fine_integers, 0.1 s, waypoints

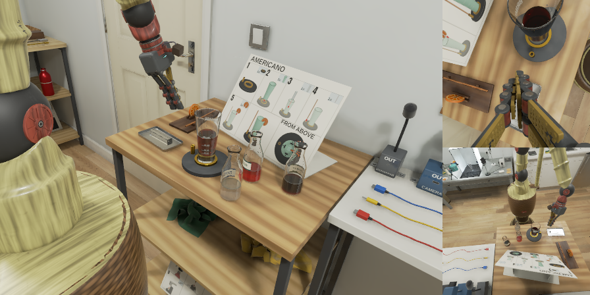R 539 170 166, 28 -20 -94, -94 -25 -22, 0. Base. Camera -89 -466 535, 70 51 -50, 61 -79 6
53947,17038,16551,-24175,19092,-5418,0,0,0,0

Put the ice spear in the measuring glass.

53829,17020,16611,-24100,19142,-5400,0,-21,-35,0
